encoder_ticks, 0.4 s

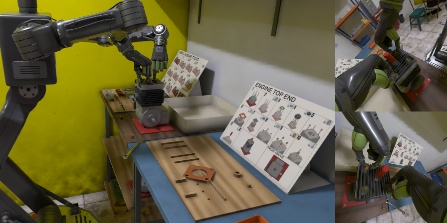R joints 107 13 -108 111 67 -95 130, 460 -33 239, 8 1 -100, 85 -52 6, 1, tips 15 35 125, 16 58 126, 6 44 72, -10 40 63, -21 39 57. L joints 81 18 -71 57 113 -88 -69, 532 40 240, -7 -4 -100, 33 94 -6, 1, tips 15 -36 124, 16 -59 125, 6 -43 72, -10 -40 64, -21 -39 58. Torso joints 470. Base. Camera 113 -1225 559, 34 87 -35, 94 -35 4
3271,2197,822,3313,2816,968,3531,1,15,35,125,16,58,126,6,44,72,-10,40,63,-21,39,57,2974,2249,1244,2697,3331,1044,1261,1,15,-36,124,16,-59,125,6,-43,72,-10,-40,64,-21,-39,58,470,0,0,2048

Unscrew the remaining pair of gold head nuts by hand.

3273,2378,802,3426,2666,1277,3132,0,17,48,121,19,44,121,6,44,67,-10,40,59,-21,40,54,2964,2428,1184,3047,3126,1372,1866,0,16,-47,120,18,-46,121,6,-44,68,-10,-40,60,-20,-39,54,471,0,0,2048
